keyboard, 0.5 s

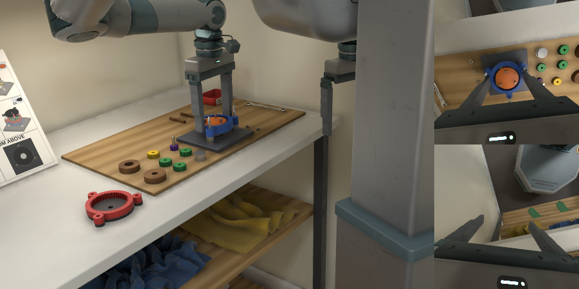R 295 454 1152, 0 100 0, -89 0 -45, 128. L -36 428 1166, 0 100 0, -65 -1 -76, 92. Base. Camera 486, -3 39 92, 100 7 0

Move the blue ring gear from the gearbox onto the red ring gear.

L> r45 x4
